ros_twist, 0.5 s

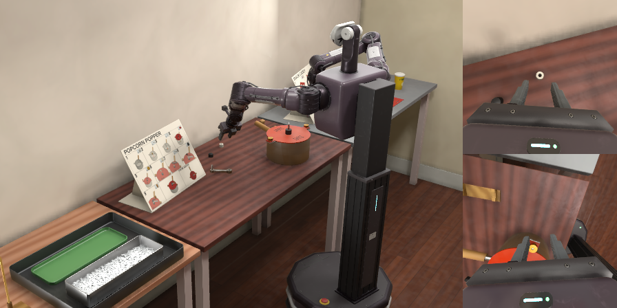R 437 -193 965, 0 0 -100, -87 -49 0, 42. L 697 189 855, 57 -8 -82, -14 -99 0, 46. Base. Camera -1632 1949 2146, 71 -55 -43, -61 -79 0

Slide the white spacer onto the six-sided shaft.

right_twist: {linear: {x: 0.000, y: 0.000, z: 0.000}, angular: {x: 0.00, y: 0.00, z: 0.00}}
right_gripper: {position: 0.042}
left_twist: {linear: {x: 0.068, y: -0.010, z: -0.098}, angular: {x: 0.00, y: 0.00, z: 0.00}}
left_gripper: {position: 0.046}
cmd_vel: {linear: {x: 0.000, y: 0.000}, angular: {z: 0.000}}
